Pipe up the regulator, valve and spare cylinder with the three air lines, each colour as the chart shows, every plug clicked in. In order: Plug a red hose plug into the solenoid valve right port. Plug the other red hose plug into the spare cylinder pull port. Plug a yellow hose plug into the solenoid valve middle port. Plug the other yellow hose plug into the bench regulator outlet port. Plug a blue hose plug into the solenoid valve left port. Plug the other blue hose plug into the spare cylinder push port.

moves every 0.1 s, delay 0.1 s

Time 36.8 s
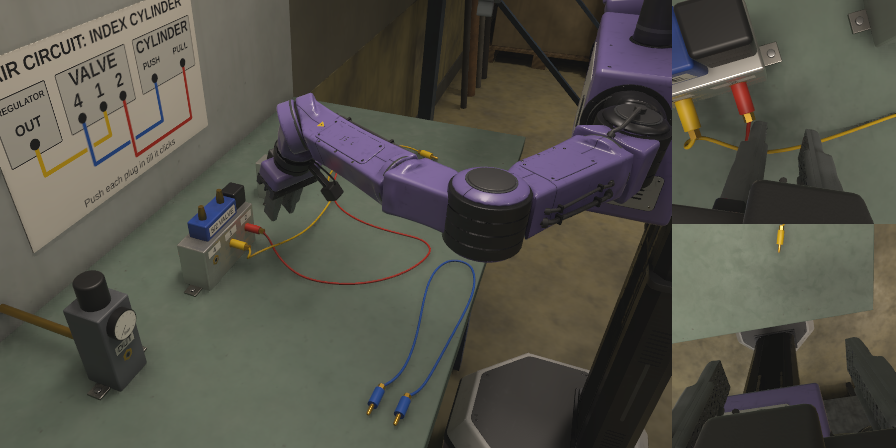C536 R573578540500600500538500593094e645534581 L475646466478593530581500559027e541594385

L553501564501555499500
L553503564501555499500e480506538
L552504563500555499500e478509544
L552505563500555500500
L552505563500555500500
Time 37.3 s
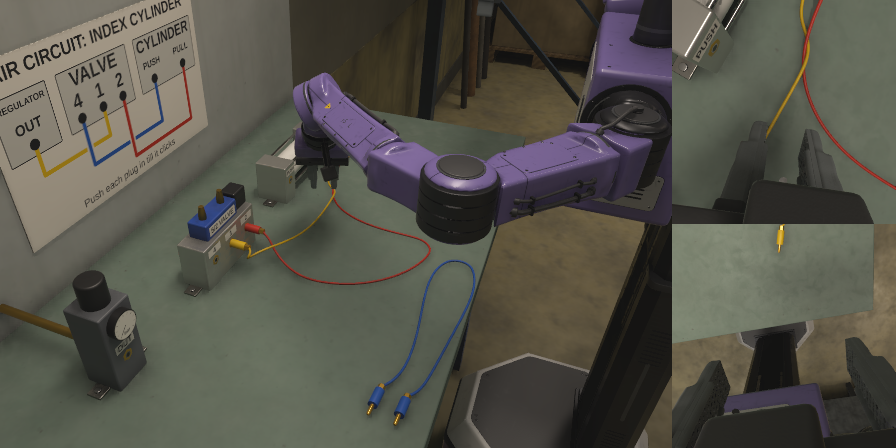C536 R573578540500600500538500593094e645534581 L497647492507593536598500482027e532596401

L553505563501554500500
L553505563501554500500e485509571
L552505563501554500500e491511575
L552505563501555500500e497509581
L552505563501555500500e505508586
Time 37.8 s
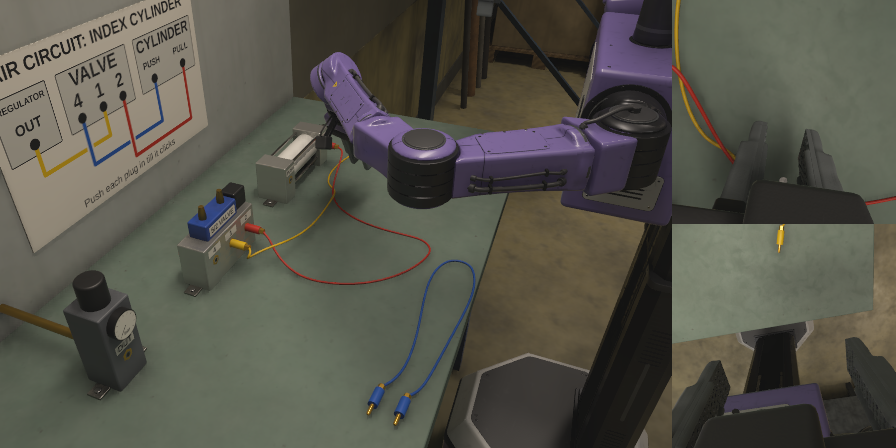C536 R573578540500600500538500593094e645534581 L515649514528593525567500425027e527598421

L552505562500554500500e514506590
L552505562500553500500
L551505560500552500500
L546505555501547501500
L539504547501541501500
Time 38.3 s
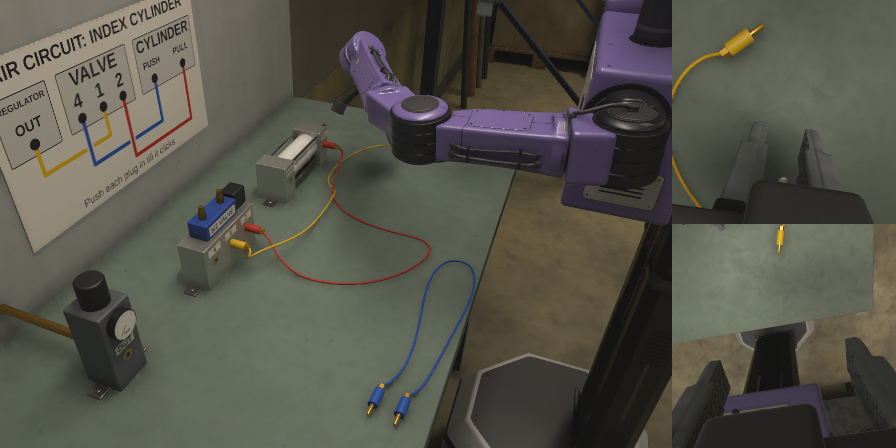C536 R573578540500600500538500593094e645534581 L535651538538592499500500400027e533601457

L528502534501529501500
L519501522501519501500
L511501513501512501500
L507501509501508500500
L505501506500506500500
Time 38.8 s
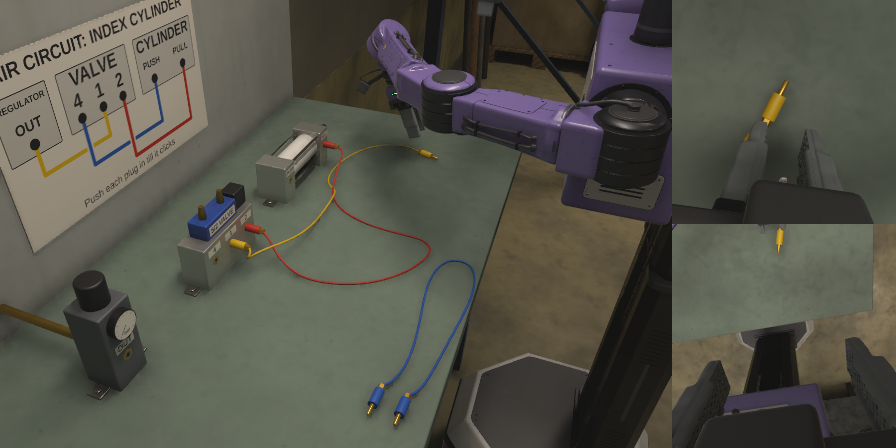C536 R573578540500600500538500593094e645534581 L547652552535593485459500409027e548600479

L503500504
hold
hold
hold
hold
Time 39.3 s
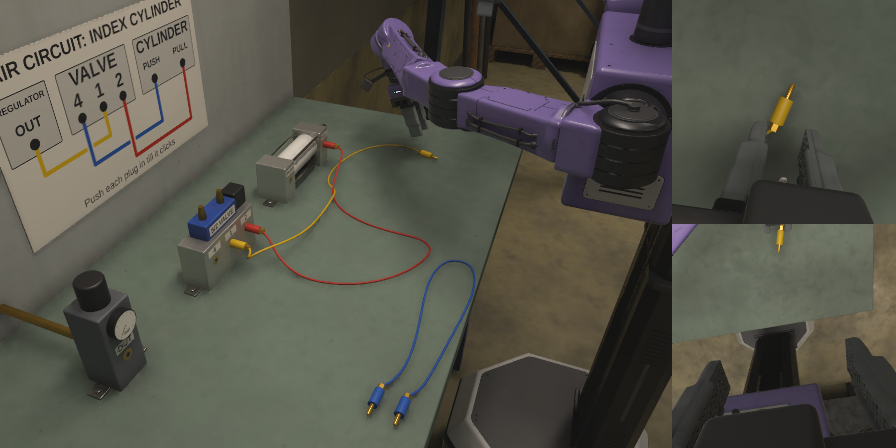C536 R573578540500600500538500593094e645534582 L548652553534592483455500411027e550599481

L503508499500505500500
L507517499500511501500e506512505
L510525498500517501500
L511528498500519501500
L509526497500515500500
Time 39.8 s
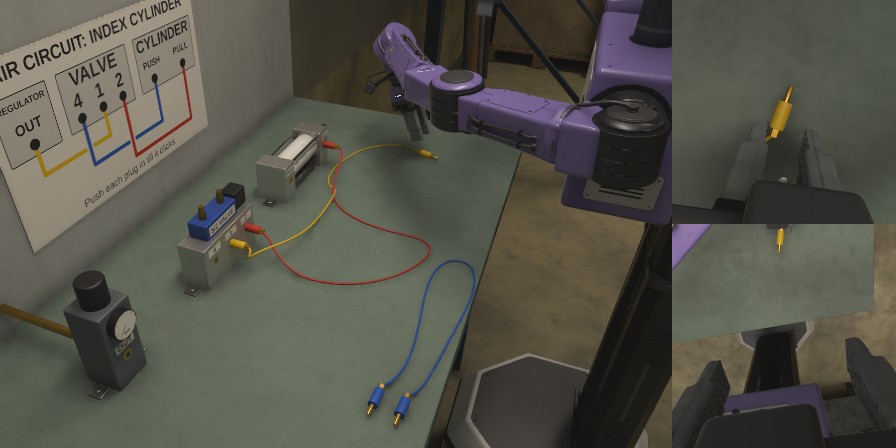C536 R573578540500600500538500593094e645534581 L550657553531593480445500416027e552603483

L506523498500510500500
L504519498
L502516499
L501511499
hold
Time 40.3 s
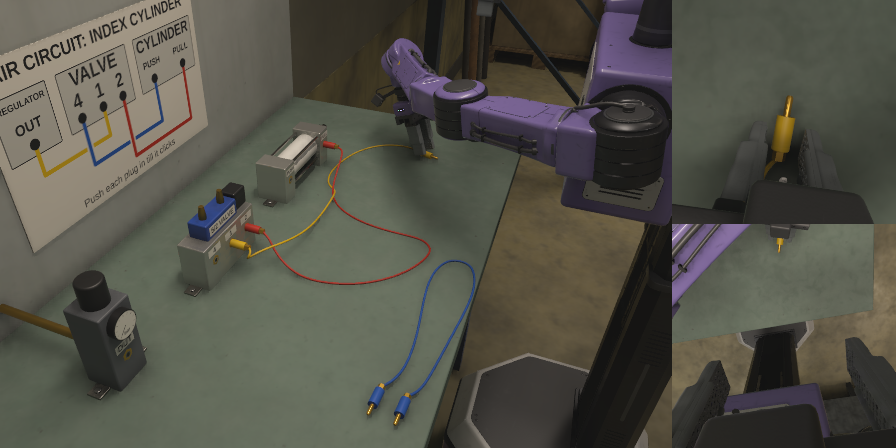C536 R573578540500600500538500593094e646534581 L552665552529593476436500423027e554606484

hold
hold
L500500500500501500472
hold
hold
